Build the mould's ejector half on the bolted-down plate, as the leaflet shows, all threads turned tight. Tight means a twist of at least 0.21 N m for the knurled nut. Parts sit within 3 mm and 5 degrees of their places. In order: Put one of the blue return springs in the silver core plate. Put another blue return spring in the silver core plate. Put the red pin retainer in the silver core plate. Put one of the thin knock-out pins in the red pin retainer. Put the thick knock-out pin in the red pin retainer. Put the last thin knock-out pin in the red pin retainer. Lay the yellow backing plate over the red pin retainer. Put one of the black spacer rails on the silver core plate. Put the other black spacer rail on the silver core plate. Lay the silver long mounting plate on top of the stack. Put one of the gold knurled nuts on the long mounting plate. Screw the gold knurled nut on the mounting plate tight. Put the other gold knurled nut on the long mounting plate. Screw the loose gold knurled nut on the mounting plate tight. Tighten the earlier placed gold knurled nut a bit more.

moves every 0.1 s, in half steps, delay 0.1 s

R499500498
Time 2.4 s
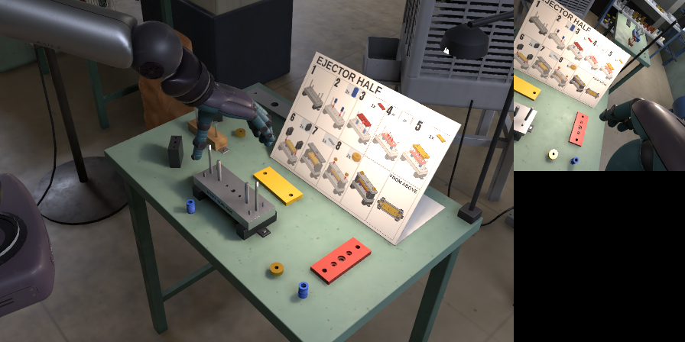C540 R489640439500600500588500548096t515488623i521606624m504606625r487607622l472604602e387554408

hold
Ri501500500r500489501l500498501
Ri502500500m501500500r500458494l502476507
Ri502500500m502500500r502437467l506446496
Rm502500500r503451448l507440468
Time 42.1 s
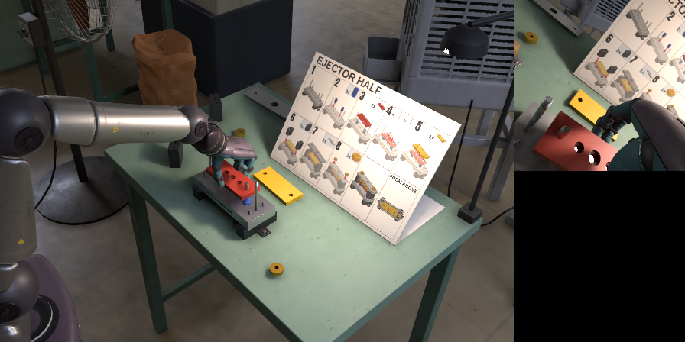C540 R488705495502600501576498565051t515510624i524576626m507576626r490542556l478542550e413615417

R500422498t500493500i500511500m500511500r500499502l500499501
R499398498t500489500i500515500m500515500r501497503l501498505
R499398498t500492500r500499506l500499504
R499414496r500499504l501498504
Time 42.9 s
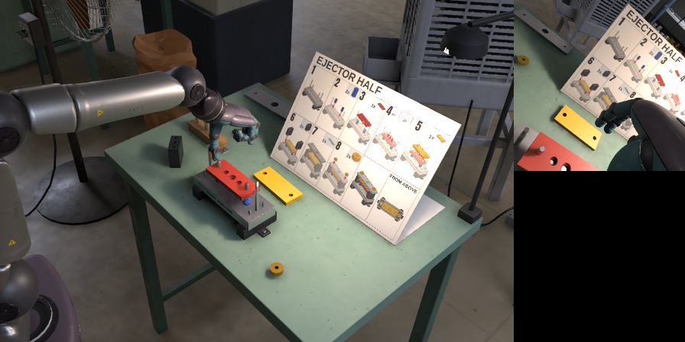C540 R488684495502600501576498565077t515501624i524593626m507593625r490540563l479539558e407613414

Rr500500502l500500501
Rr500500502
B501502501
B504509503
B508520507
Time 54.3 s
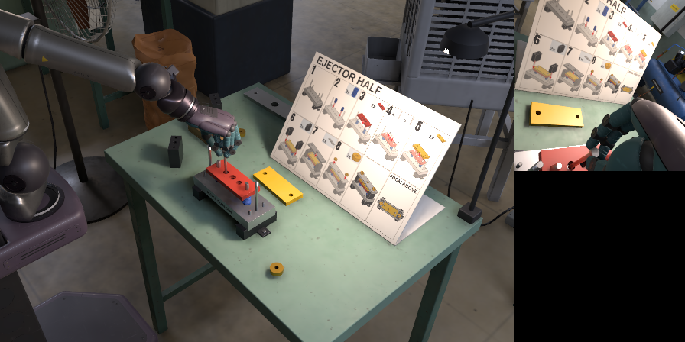C540 R483690499512599500599488507003t515537624i524557626m507552625r490542558l479541552e367611493

R500530500
R500542500
R500540498
R498534500
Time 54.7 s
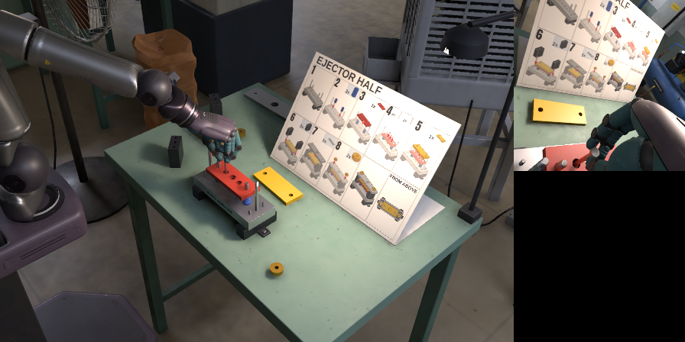C540 R483695499512599500599488507003t515537624i524557626m507552625r490542558l479541552e369611493

R498528500
R498530500
R499532498
R500524498
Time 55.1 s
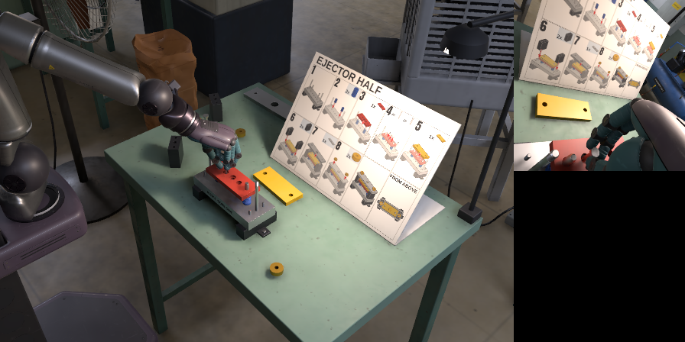C540 R482700499512599500599488507003t515537624i524557626m507552625r490542558l479541552e371611493

hold
hold
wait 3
R498502500
hold
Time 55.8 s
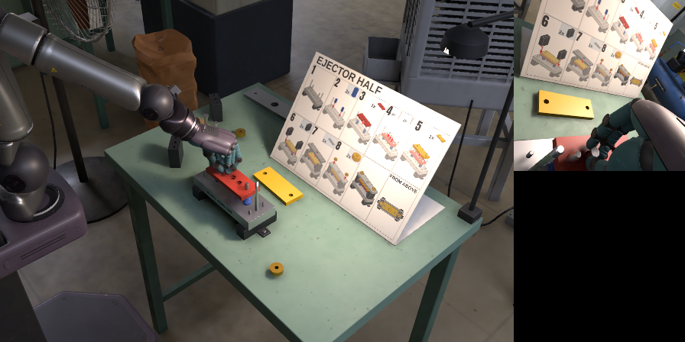C540 R483703499512599500599488507003t515537624i524557626m507552625r490542558l479541552e373611493

hold
Rt500504499i499495498m499500500
R500496500t500501500i500498500m499500500
R498478500t500499500i500501500m500501500
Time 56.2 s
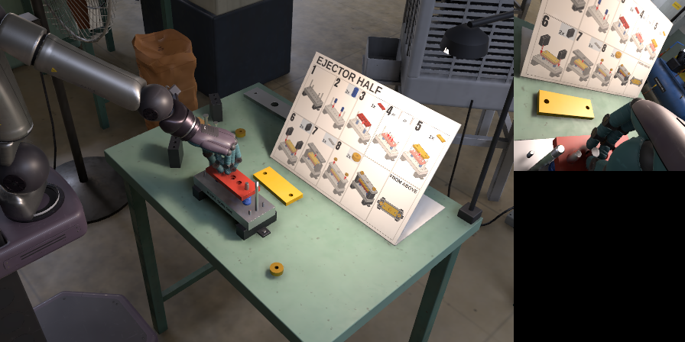C540 R483703499512599500599488507003t515538624i524558626m506553625r490542558l479541552e373611493

R497456503500498500500t500497500i500503500m501503500
R496430518500494500500t501495500i500505500m501505500
R492416535500490500500t500485500i501513499m500517500r500498503l500498502
R484430566500482502500t500488500i499511499m500518499r500497504l500499504
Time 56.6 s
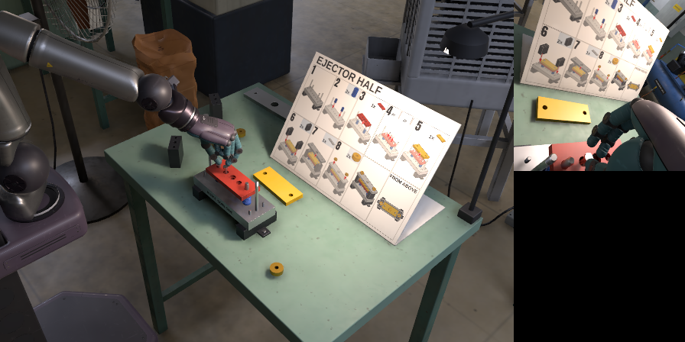C540 R482695500512599500599488509012t515533624i524562626m507557625r490542558l479541553e370611493

R478456593500474502500i499507500m500512500r500499506
R475486613499468504500m500503500l500500503
R473506621501466504500r500501503
R472518625501464504500r500500502l500500502
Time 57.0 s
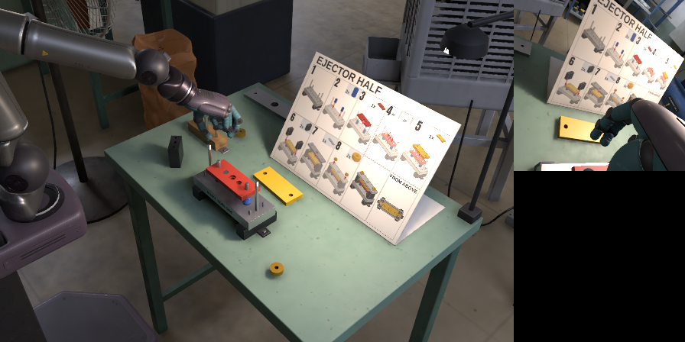C540 R479688515510599501597490523034t515523624i524572626m507572625r490540564l478540557e365611493

R472522627501464504500
R472522627499464504500r500500501
R472522627499464504500l501499501
R470522626499464504500
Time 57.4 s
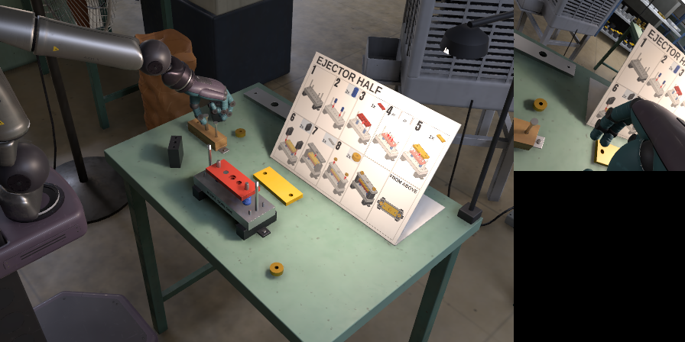C540 R474692536507600503590492542034t515522624i524571626m507571625r490540566l478540559e368611493

R470524625500466502500
R472532619500466502500
R474544609500470502500
R481552578501478502500
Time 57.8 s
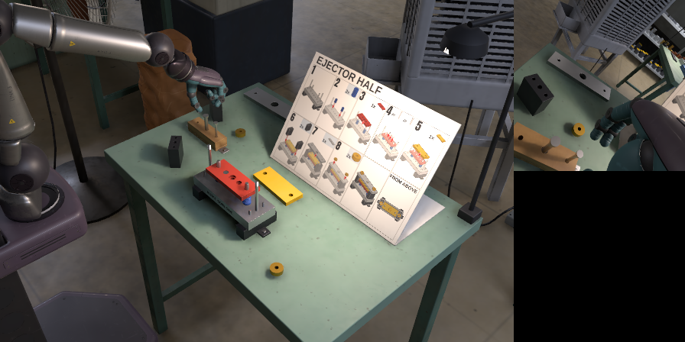C540 R469697557505600503580494559034t515522624i524571626m506571625r490540566l479539559e375611495

R489552547e547506509
R493538519502494500500
hold
hold
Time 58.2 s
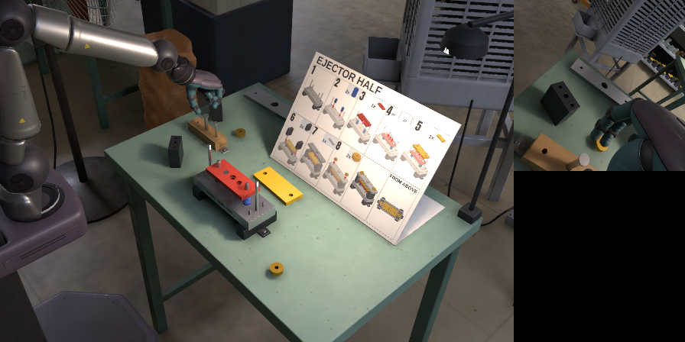C540 R467704565504600503576495565034t515522624i524571626m506571625r490540566l479539559e383612497

R499502498500500500500
hold
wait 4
R501496496
hold
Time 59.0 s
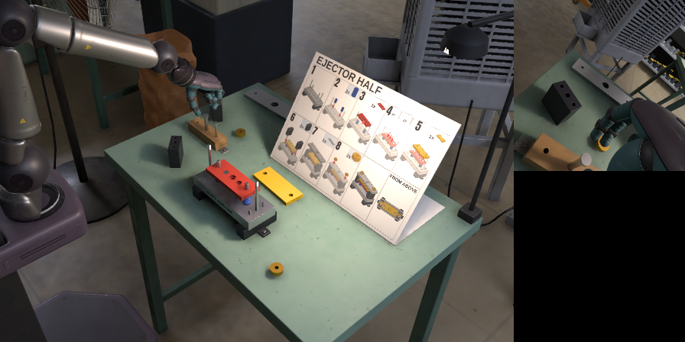C540 R467705565504600503575495565034t515522624i524571626m506571625r490540566l479539559e384612497

hold
R499498498
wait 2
R498514500t500504501i500494500m500496501
R498528500
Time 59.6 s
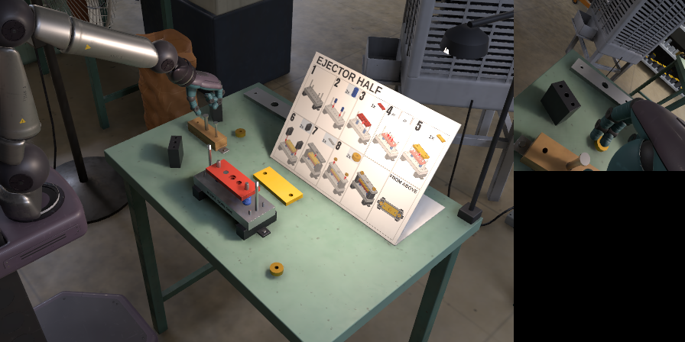C540 R467705565504600503575495565034t515522624i524571626m506571625r490540566l479539559e383612497

R498534500t500504500i500494500m500495500
R498528500t500506500i500494500m500494500
R498518500t500506500i500494500m500494500
Rt500505500i500494500m500494500
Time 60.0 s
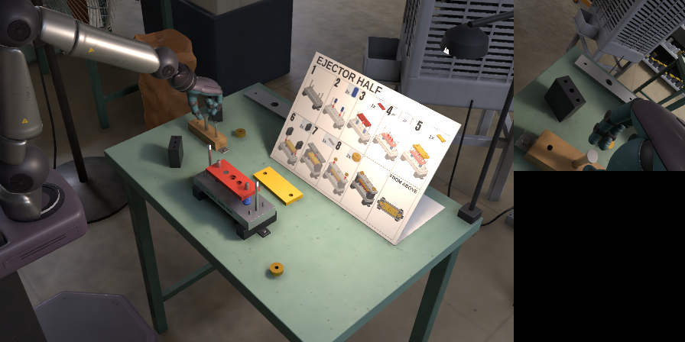C540 R467709565504600503575495565022t515527625i524564626m506565626r490540566l479539559e386613498

Rt500505500i500494500m500494500
Rt500505500i500494500m500494500
Rt500501500i500493500m500494500
Rt500505498i499497498m500498498
